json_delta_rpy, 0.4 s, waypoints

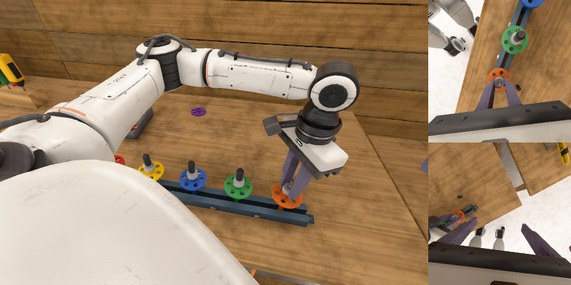R 503 -70 293, 0 0 -100, 0 -100 0, 128. L 442 154 122, 0 0 -100, 41 91 0, 26. Base. Head 49 42. Camera 125 63 515, 49 56 -67, 75 -66 0

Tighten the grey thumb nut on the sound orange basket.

{"right": {"position": {"x": -0.1, "y": -0.1, "z": -0.2}}, "left": {"position": {"x": 0.1, "y": 0.1, "z": 0.1}, "rotation": {"roll": 0.0, "pitch": 0.0, "yaw": -54.7}, "grip": 0.00}}
